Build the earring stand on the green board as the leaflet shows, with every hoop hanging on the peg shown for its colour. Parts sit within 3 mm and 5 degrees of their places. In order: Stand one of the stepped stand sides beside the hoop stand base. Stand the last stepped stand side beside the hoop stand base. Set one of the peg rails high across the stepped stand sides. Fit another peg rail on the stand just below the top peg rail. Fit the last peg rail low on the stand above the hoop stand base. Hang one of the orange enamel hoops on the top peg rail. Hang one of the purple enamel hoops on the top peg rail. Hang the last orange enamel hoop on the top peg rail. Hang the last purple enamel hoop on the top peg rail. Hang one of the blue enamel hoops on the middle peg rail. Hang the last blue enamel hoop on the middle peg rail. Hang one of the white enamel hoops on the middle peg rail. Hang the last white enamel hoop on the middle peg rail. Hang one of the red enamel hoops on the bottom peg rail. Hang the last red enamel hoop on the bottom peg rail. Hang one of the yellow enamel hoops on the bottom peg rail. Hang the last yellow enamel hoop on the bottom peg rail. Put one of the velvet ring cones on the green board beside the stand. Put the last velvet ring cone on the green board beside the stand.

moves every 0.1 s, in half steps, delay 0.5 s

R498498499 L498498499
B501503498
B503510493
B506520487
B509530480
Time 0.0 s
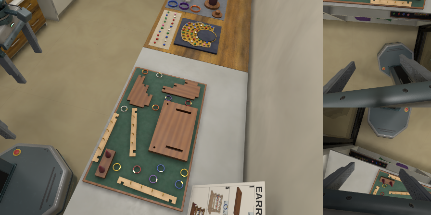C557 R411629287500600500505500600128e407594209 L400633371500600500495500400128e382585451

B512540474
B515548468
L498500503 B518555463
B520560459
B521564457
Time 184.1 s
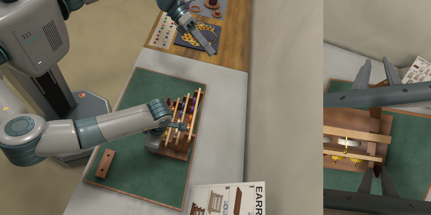C557 R507697327500600500474500403021e427617299 L560636399569542441481432430035e501616523

R497464501
R498442499e500470507
R496424499501500498500e497462505
R488404504504500491500e475450488
R473390511507500483500e447446467
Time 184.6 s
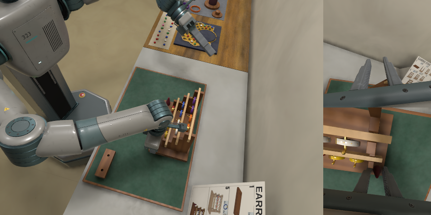C557 R507697327499600500474500403031e428618299 L561636399569542441481432430035e501616523

R452374518511500473500e416440446
R433362525512500467500e392442435
R419358527515500464500e377446432
R411358532515500464500e372454436
R406360533516500465500e372460443
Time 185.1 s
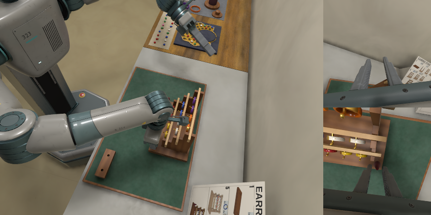C557 R506682327503600502474502403031e423609297 L561636400569542441481432430035e501616523

R403360533515500467540e374466451 L498498499500500500540
R402360535515500467540e375470460 L498500499500500500540
R402362535514500468540e381474468 L497498501501500498540
R402364535513500470540e389478476 L497498501501500498540
R407370531512498475540e399480482 L497498501500500500540
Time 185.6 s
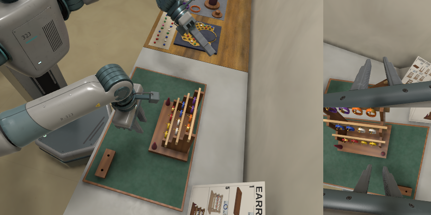C557 R493657332525596510476516404031e404599285 L560636399569542441481432430035e501616523

R422390527510498478519 L497498501500500500515
R439414522507498486500
R461444515506500492500
R477468509 L500498500
hold
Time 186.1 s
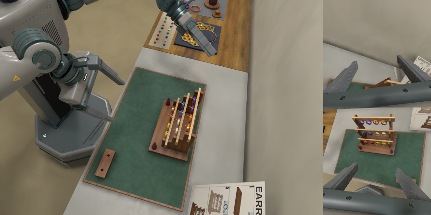C557 R472626339548586519482531407120e374591276 L560636399569542441481432429124e501616523

hold
hold
R497498501
hold
hold
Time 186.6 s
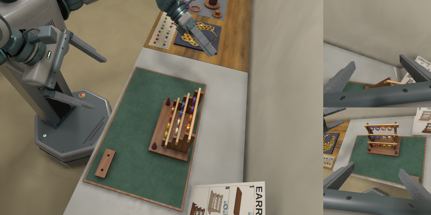C557 R464615341554581522484536408128e367589275 L560636399569542441481432429128e501616523

hold
hold
R499498502 L498498503
hold
hold
R498500503 L499498502
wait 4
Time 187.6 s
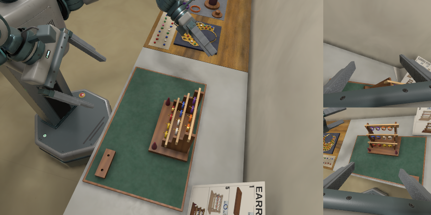C557 R463614341553581523484536408128e366589275 L560636399569542441481432429128e501616523

hold
hold
hold
hold
hold
hold
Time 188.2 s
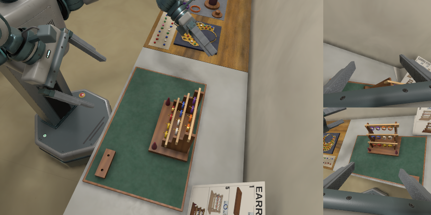C557 R463615342553581523484536408128e367589275 L560636399569542441481432429128e501616523

hold
hold
hold
hold
hold
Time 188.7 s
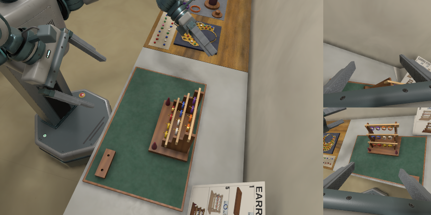C557 R463615342553581523484536408128e367589275 L560636399569542441481432429128e501616523

done
